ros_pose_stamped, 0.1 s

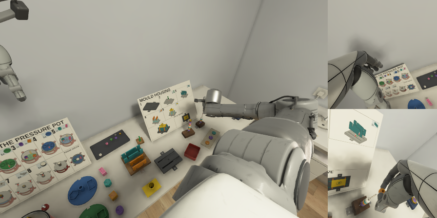R 345 -808 150, 2 -4 -100, 43 -90 5, 3, tips 17 37 122, 19 63 123, 7 49 67, -11 47 60. L 595 -83 604, 0 0 -100, -100 0 0, 104, tips 9 10 133, 25 -112 135, 6 -113 135, -11 -113 131. Base. Camera 107 -70 803, 47 -59 -66, -78 -62 0
right_pose: {position: {x: 0.3448, y: -0.8077, z: 0.1498}, orientation: {x: 0.976, y: 0.218, z: 0.004, w: 0.023}}
right_gripper: {position: 0.0028}
right_thumb: {thumb_x: 0.0175, thumb_y: 0.0370, thumb_z: 0.1217}
right_index: {index_x: 0.0188, index_y: 0.0633, index_z: 0.1231}
right_middle: {middle_x: 0.0070, middle_y: 0.0488, middle_z: 0.0674}
right_ring: {ring_x: -0.0106, ring_y: 0.0469, ring_z: 0.0602}
left_pose: {position: {x: 0.5950, y: -0.0825, z: 0.6041}, orientation: {x: -0.707, y: 0.707, z: 0.001, w: 0.000}}
left_gripper: {position: 0.1037}
left_thumb: {thumb_x: 0.0088, thumb_y: 0.0099, thumb_z: 0.1331}
left_index: {index_x: 0.0249, index_y: -0.1124, index_z: 0.1349}
left_middle: {middle_x: 0.0065, middle_y: -0.1126, middle_z: 0.1353}
left_ring: {ring_x: -0.0114, ring_y: -0.1133, ring_z: 0.1313}
base: {forward: 0.0000, left: 0.0000, turn_left: 0.000}

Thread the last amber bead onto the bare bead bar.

right_pose: {position: {x: 0.3446, y: -0.8073, z: 0.1502}, orientation: {x: 0.976, y: 0.218, z: 0.005, w: 0.025}}
right_gripper: {position: 0.0003}
right_thumb: {thumb_x: 0.0165, thumb_y: 0.0460, thumb_z: 0.1187}
right_index: {index_x: 0.0208, index_y: 0.0548, index_z: 0.1194}
right_middle: {middle_x: 0.0071, middle_y: 0.0480, middle_z: 0.0680}
left_pose: {position: {x: 0.5949, y: -0.0824, z: 0.6041}, orientation: {x: -0.707, y: 0.707, z: 0.001, w: 0.000}}
base: {forward: 0.0001, left: 0.0000, turn_left: 0.000}
